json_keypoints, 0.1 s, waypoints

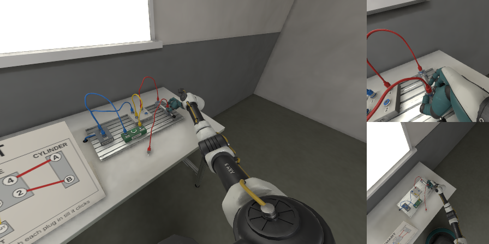R 707 -480 57, 49 61 -63, 79 -61 2, 15, tips 17 26 106, 17 69 108, 7 43 72, -10 41 63, -21 40 56. Base. Head -41 36. Camera 113 -63 565, 55 -53 -65, -65 -76 7
{"arm": {"points": [648.7, -553.6, 132.6, 692.8, -469.6, 57.1, 721.0, -491.2, 57.9], "thumb": [17.4, 25.6, 106.1], "index": [17.0, 68.8, 107.5], "middle": [6.6, 43.4, 71.8], "ring": [-9.9, 40.8, 63.1], "little": [-21.5, 40.0, 56.5]}, "base": [0.0, 0.0, 0.000], "head": [-0.715, 0.620]}

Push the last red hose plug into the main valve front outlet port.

{"arm": {"points": [642.6, -561.5, 152.7, 685.8, -476.9, 77.1, 715.0, -499.1, 77.8], "thumb": [17.4, 24.7, 105.7], "index": [17.3, 69.5, 107.5], "middle": [6.6, 43.6, 73.2], "ring": [-9.9, 40.9, 64.9], "little": [-21.1, 39.9, 56.9]}, "base": [0.1, 0.0, -0.001], "head": [-0.702, 0.622]}
